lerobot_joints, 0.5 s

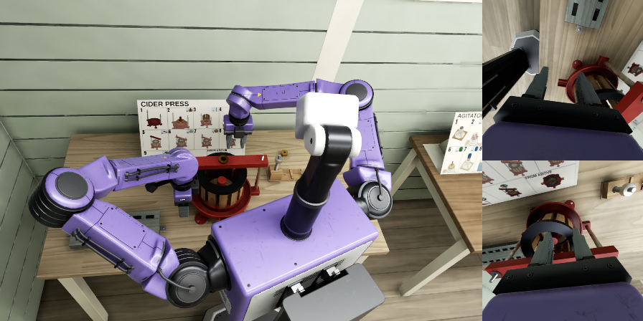R joints 115 27 60 94 87 86 51, 520 -101 261, 1 0 -100, -33 -94 0, 38. L joints 138 40 42 133 -51 -69 -19, 362 149 242, 0 0 -100, 95 -33 0, 54. Torso joints 801. Base. Camera -198 320 1198, 53 -34 -78, -43 -90 9
{"right_j1.pos": 115.4, "right_j2.pos": 27.3, "right_j3.pos": 60.3, "right_j4.pos": 93.6, "right_j5.pos": 87.2, "right_j6.pos": 85.8, "right_j7.pos": 51.4, "right_grip.pos": 41, "left_j1.pos": 137.9, "left_j2.pos": 39.9, "left_j3.pos": 41.7, "left_j4.pos": 132.7, "left_j5.pos": -51.0, "left_j6.pos": -68.7, "left_j7.pos": -18.6, "left_grip.pos": 57, "t1.pos": 800.9, "forward.pos": 0.0, "left.pos": 0.0, "turn_left.pos": 0.0}

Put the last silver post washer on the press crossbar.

{"right_j1.pos": 117.2, "right_j2.pos": 47.4, "right_j3.pos": 50.6, "right_j4.pos": 103.8, "right_j5.pos": 80.8, "right_j6.pos": 80.7, "right_j7.pos": 43.9, "right_grip.pos": 41, "left_j1.pos": 138.0, "left_j2.pos": 39.8, "left_j3.pos": 41.7, "left_j4.pos": 132.7, "left_j5.pos": -51.0, "left_j6.pos": -68.7, "left_j7.pos": -18.5, "left_grip.pos": 57, "t1.pos": 800.8, "forward.pos": 0.0, "left.pos": 0.0, "turn_left.pos": 0.0}
